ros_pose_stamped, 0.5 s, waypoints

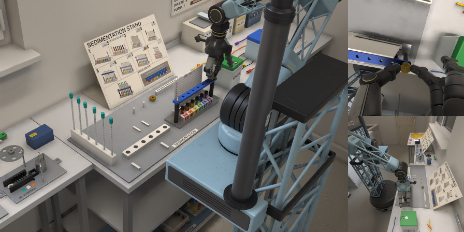R 485 -439 933, 0 0 -100, 15 -99 0, 21, tips 0 -25 175, 30 96 176, 0 20 177, -30 108 170. Camera -419 969 1952, 49 -63 -60, -76 -65 6
pose: {position: {x: 0.4846, y: -0.4386, z: 0.9330}, orientation: {x: -0.997, y: -0.076, z: 0.000, w: 0.001}}
gripper: {position: 0.0214}
thumb: {thumb_x: 0.0000, thumb_y: -0.0248, thumb_z: 0.1753}
index: {index_x: 0.0303, index_y: 0.0959, index_z: 0.1758}
middle: {middle_x: 0.0000, middle_y: 0.0199, middle_z: 0.1770}
ring: {ring_x: -0.0303, ring_y: 0.1081, ring_z: 0.1702}

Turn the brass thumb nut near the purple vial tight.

pose: {position: {x: 0.4843, y: -0.4389, z: 0.9333}, orientation: {x: -0.999, y: -0.032, z: -0.001, w: 0.002}}
gripper: {position: 0.0066}
thumb: {thumb_x: 0.0000, thumb_y: -0.0086, thumb_z: 0.1694}
index: {index_x: 0.0303, index_y: 0.0956, index_z: 0.1759}
middle: {middle_x: 0.0000, middle_y: -0.0032, middle_z: 0.1670}
ring: {ring_x: -0.0303, ring_y: 0.1090, ring_z: 0.1696}
